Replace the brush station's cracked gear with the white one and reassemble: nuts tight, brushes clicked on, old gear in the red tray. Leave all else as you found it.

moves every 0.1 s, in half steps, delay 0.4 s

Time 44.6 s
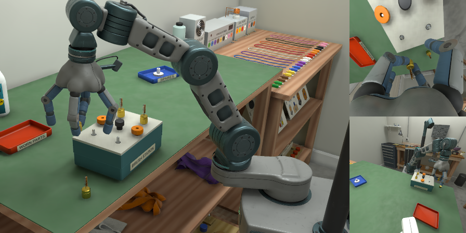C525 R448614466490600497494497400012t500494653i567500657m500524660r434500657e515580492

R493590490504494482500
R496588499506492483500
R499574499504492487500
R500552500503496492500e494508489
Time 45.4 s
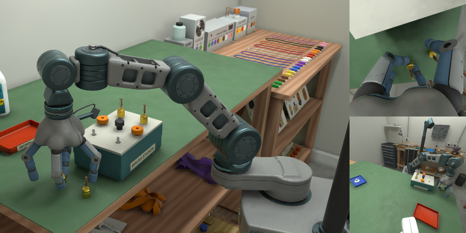C525 R441641452500600500504500400012t500494653i567500657m500524660r434500657e507587482

hold
R499502501
R500500500
hold
hold
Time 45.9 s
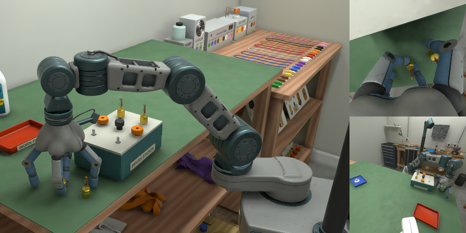C525 R441643452500600500504500400011t500494653i567500657m500524660r434500657e507587481

Rt500491498m500504500
Rm500506500
Rt500491498m500508500
Rt500488499m500508501
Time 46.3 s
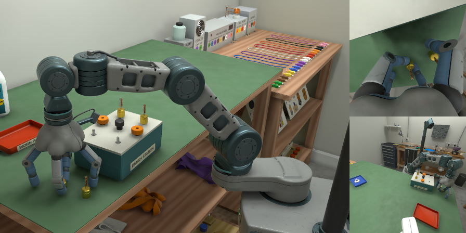C525 R441643452500600500504500400012t500494653i567500657m500524660r434500657e507588481

Rt500490502m500505501
Rt500495503m500500502
Rm500493501
hold
